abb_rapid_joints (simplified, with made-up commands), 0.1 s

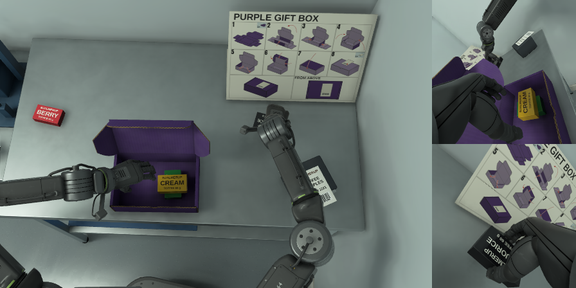R joints 104 32 -111 67 81 -51 43, 704 -208 941, 1 1 -100, 100 -2 1, 45, tips 14 9 105, 17 66 105, 3 66 105, -11 65 102, -23 65 92. L joints 134 58 -123 134 88 -35 30, 425 98 1013, 11 -14 -98, -63 75 -18, 59, tips 13 -4 105, 18 -75 106, 3 -75 105, -10 -75 102, -23 -77 91. Torso joints 637. Base. Camera 166 -161 2160, 34 7 -94, 22 -98 1
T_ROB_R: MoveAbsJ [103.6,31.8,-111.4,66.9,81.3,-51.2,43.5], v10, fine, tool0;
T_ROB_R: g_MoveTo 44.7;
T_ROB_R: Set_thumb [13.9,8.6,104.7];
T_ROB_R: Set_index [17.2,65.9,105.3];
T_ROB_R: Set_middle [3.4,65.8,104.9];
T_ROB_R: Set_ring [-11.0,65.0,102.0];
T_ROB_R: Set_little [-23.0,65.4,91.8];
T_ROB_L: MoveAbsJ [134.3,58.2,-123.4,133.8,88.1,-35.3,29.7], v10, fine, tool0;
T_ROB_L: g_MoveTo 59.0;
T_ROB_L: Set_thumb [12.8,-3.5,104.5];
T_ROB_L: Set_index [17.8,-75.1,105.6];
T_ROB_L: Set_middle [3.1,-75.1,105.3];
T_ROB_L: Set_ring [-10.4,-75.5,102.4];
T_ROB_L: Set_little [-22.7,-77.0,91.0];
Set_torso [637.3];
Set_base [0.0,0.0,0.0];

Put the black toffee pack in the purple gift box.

T_ROB_R: MoveAbsJ [111.0,39.8,-113.3,89.2,75.9,-54.9,56.3], v1000, fine, tool0;
T_ROB_R: g_MoveTo 29.8;
T_ROB_R: Set_thumb [12.9,30.6,100.7];
T_ROB_R: Set_index [16.9,53.5,103.2];
T_ROB_R: Set_middle [3.9,59.7,103.3];
T_ROB_R: Set_ring [-10.0,61.0,102.0];
T_ROB_R: Set_little [-23.0,64.4,91.8];
T_ROB_L: MoveAbsJ [134.2,58.2,-123.4,133.8,87.9,-35.3,29.8], v10, fine, tool0;
T_ROB_L: g_MoveTo 59.4;
T_ROB_L: Set_thumb [12.2,-3.7,104.5];
T_ROB_L: Set_index [17.8,-74.5,105.4];
T_ROB_L: Set_middle [3.2,-75.2,105.3];
T_ROB_L: Set_ring [-10.4,-75.6,102.4];
T_ROB_L: Set_little [-22.5,-76.8,90.8];
Set_base [-0.1,0.0,0.0];
